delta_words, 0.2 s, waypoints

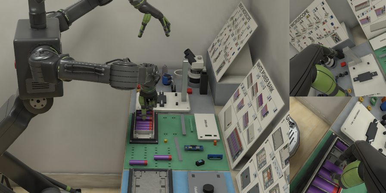R 3 920 1761, -1 96 -28, 0 28 96, 8, tips 15 31 124, 15 63 126, 7 45 62, -10 43 56, -22 42 51. L 42 626 1947, 0 100 0, -98 0 -17, 96, tips 15 12 123, 21 -106 124, 4 -106 125, -13 -107 122, -28 -104 102. Base. Camera 1743, 0 43 90, 100 -1 0

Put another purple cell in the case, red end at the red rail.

R right 3 up 14 near 8 tipaway 0 open 3t500499500i500503500m500500501r500500500l500500500 L right 0 tipaway 0 B500500500
